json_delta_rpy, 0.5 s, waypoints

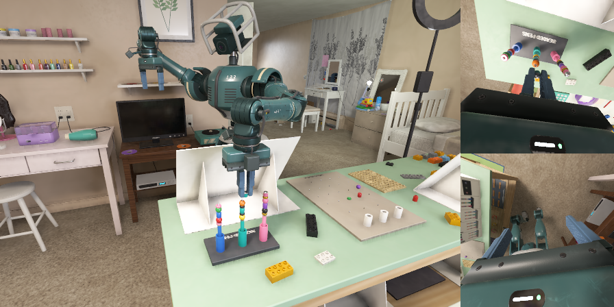R 377 -177 404, 0 0 -100, 0 -100 0, 110. L 576 466 189, 0 0 -100, -84 54 0, 12. Base. Camera 1044 790 504, -73 -59 -35, -62 78 -1

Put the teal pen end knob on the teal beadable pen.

{"right": {"position": {"x": -0.2, "y": 0.1, "z": 0.1}}, "left": {"position": {"x": 2.9, "y": -2.0, "z": -1.9}, "rotation": {"roll": 0.0, "pitch": 0.0, "yaw": -0.1}, "grip": 0.00}, "base": {"forward": 0.4, "left": -0.3, "turn_left": 0.0}}
